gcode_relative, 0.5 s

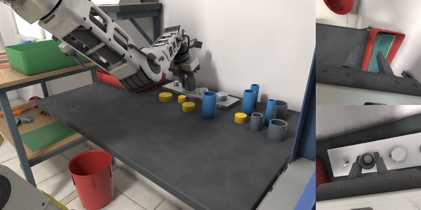R 601 -313 30, 36 -12 -92, -33 -94 0, 31. L 548 111 106, 45 -15 -88, 83 -29 47, 45. Base. Camera -212 -583 335, 82 41 -41, 43 -90 -4

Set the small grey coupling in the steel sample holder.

T1 G91 G1 X1.5 Y0.0 Z6.4 A-0.2 B-0.4 C0.0 S21.7
